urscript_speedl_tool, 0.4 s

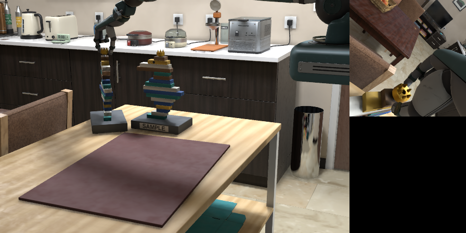R -263 232 1731, -7 100 6, -86 -9 50, 21, tips 14 21 124, 15 71 125, 7 44 68. Base. Camera 526, 0 27 96, 100 1 0

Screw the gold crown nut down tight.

speedl(in_tool([0.007, -0.002, 0.001, -0.40, -1.10, -1.27]), a=5)
rq_move(200)
set_thumb([0.000, 0.000, 0.000])
set_index([0.000, 0.000, 0.000])
set_middle([0.000, 0.000, 0.009])
set_base([0.000, 0.000, 0.000])
